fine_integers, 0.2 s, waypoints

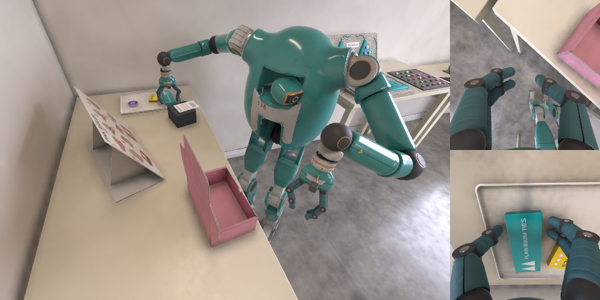R 76 -652 25, 0 1 -100, 82 -57 0, 75, tips 0 -47 146, 12 45 147, -12 45 147. L 446 252 136, 31 -1 -95, 1 -100 2, 33, tips 0 26 145, 12 -24 146, -12 -24 146. Base. Camera 912 264 699, -64 -39 -66, -56 83 4
7573,-65246,2539,-27835,-14516,-107,7458,0,-4653,14561,1151,4509,14655,-1152,4521,14671,44625,25194,13584,30861,184,4968,3256,0,2570,14507,1152,-2406,14624,-1151,-2387,14610,0,0,0

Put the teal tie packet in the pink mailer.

7645,-65161,2469,-27843,-14547,-116,6259,0,-3964,14563,1151,3834,14655,-1151,3845,14672,44577,25206,13553,30834,154,5175,3216,0,2540,14504,1151,-2415,14618,-1152,-2450,14615,9,-46,7
